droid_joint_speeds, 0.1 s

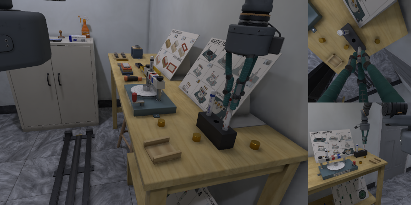R joints -13 67 59 72 -15 57 52, 488 -336 142, 0 0 -100, 86 -52 0, 15. Torso joints 889. Base. Camera -30 -422 348, 76 50 -42, 58 -82 6

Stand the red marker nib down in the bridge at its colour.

[0.03, -0.06, -0.37, 0.09, -0.11, 0.34, -0.08, 0.92, 0.000, 0.000, 0.000, 0.00]
